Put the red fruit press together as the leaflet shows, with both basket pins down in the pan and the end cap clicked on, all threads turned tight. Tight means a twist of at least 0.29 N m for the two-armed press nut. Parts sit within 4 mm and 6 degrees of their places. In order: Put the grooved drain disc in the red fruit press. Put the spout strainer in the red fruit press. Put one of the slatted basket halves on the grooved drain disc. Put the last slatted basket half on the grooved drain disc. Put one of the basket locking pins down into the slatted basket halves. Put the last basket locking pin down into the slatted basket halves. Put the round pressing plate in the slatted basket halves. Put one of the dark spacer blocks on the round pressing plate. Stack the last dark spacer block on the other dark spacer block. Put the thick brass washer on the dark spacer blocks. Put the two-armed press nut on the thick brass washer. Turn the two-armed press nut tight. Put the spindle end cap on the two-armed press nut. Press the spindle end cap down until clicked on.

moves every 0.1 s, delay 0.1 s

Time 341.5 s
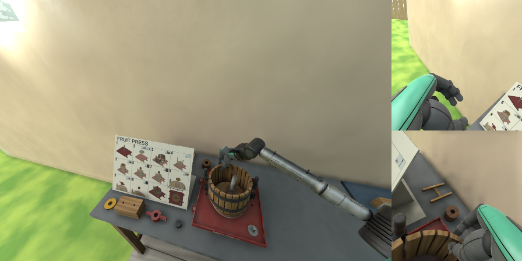C536 R527625351478597488471506596000t515536624i516556626m507545563r490543556l478542550e599577267 L362578288546565561581499441027t515475624i524432626m506432625r490460566l478461559e395538167

R502500494501500500500
R501500494501500501500
R502499495
R501498496501500500500
R501498497501500500500
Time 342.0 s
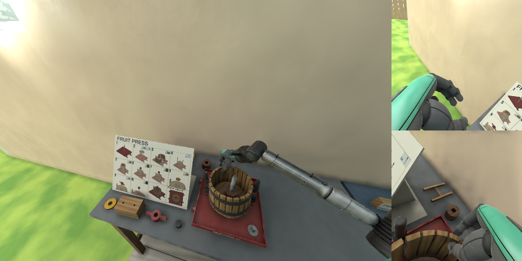C536 R527625348478597489471504596000t515535624i516555625m507545563r490543556l478542550e601577265 L362578288546565561581499441027t515475624i524432626m506432625r490460566l478461559e395538167

R501499497501500500500
R501499497501500500500
R501499497
R501498497501500501500
R501498497501500501500
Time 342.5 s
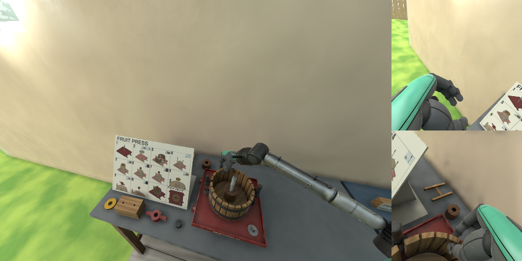C536 R528625347478597491471502596000t515534624i516554625m507545562r490543556l478542550e602576263 L362578288546565561581499441027t515475624i524432626m506432625r490460566l478461559e395538167

R501499497501500500500
R501500496501500500500
Rt504522492
R501501498
hold
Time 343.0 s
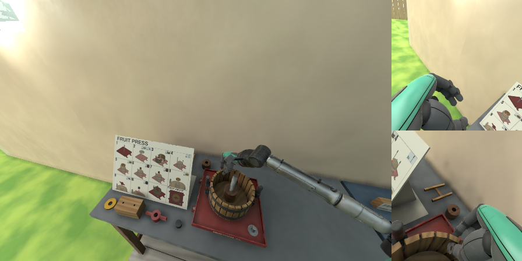C536 R528625345477597493471500596000t515534624i516554625m507545562r490543556l478542550e603576261 L362578288546565561581499441027t515475624i524432626m506432625r490460566l478461559e395538167

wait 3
R500500499
hold
R501500498500501500500
hold
R501500498
hold
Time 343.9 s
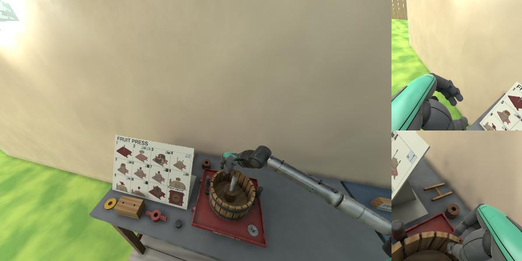C536 R528625345477597493472500596000t516535624i516555625m507545562r490543556l478542550e604576261 L362578288546565561581499441027t515475624i524432626m506432625r490460566l478461559e395538167

R501500498500501500500
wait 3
Rt503515495i502486494
Rt501504499i501496499
Rt500499500i500501500
Rt500499500i500501500
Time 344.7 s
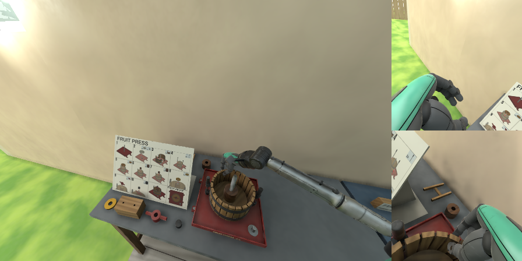C536 R529625344477597494473500596001t515535624i516556626m507545562r490543556l478542550e604576261 L362578288546565561581499441027t515475624i524432626m506432625r490460566l478461559e395538167

Rt500498500i500501500
Rt500497500i500501500
Rt500494500i499506499m500500502r500499502l500499501
Rt500492500i499511499m500499505r500498504l500499503
Rt500494500m500497506r500497505l501498506
Rt500497500i500505500m500499506r500499506l501499503
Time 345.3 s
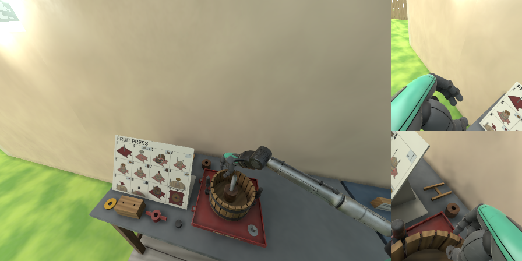C536 R529625344477597493473500596013t515527624i515566625m507544566r490541559l478541553e604576261 L362578288546565561581499441027t515475624i524432626m506432625r490460566l478461559e395538167

Rl501498503
Ri500499500m499501505r500500504l501498503
Rm500500502r500500502
Rm500500502r500500502l500500502
Rm500500502
Rl500501501
hold
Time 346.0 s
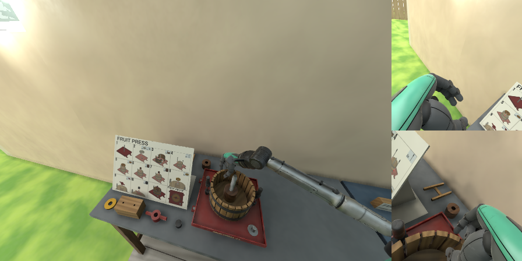C536 R529625344477597493473500596015t515525624i515568625m506543574r490540566l479539559e604576261 L362578288546565561581499441027t515475624i524432626m506432625r490460566l478461559e395538167

Rt500499500i500501500
R500493500t500493500i500507500
R500483500t500488500i500512500
R499471504500501500500t500484500i499516500
R498465509499502501500t500483500i500517500
R495470523499504504500t500486500i500513500
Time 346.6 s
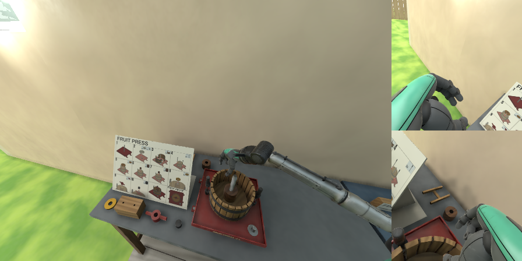C536 R528617345477597494474500596037t515511625i515583625m506543574r490541566l479539559e605574262 L362578288546565561581499441027t515475624i524432626m506432625r490460566l478461559e395538167

R492486540498506506500t500492500e480503525
R489504550498507507500
R489519550499507508500
R490533544500507507500
R492542536500506506500
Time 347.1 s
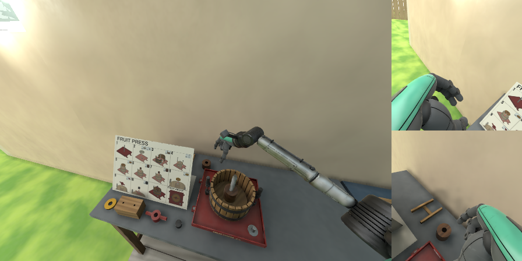C536 R524616366465594493484501599053t515500625i515593625m506543574r490541566l479539559e594576273 L362578288546565561581499441027t515475624i524432626m506432625r490460566l478461559e395538167

R493547531500506505500
R494549529500505504500
R494549526501505503500
R493547522501504503500
R493541514
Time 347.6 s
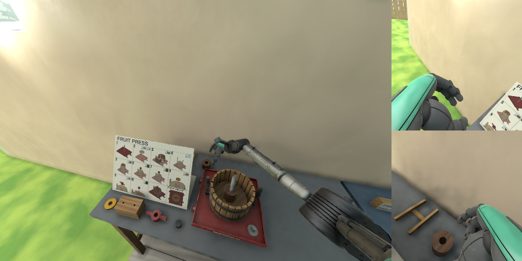C536 R519639381458590496492501600053t515500625i515593625m506543574r490541566l479539559e577582281 L362578288546565561581499441027t515475624i524432626m506432625r490460566l478461559e395538167

R494531506
R497519501501501500500
R499509499
R501503500
hold
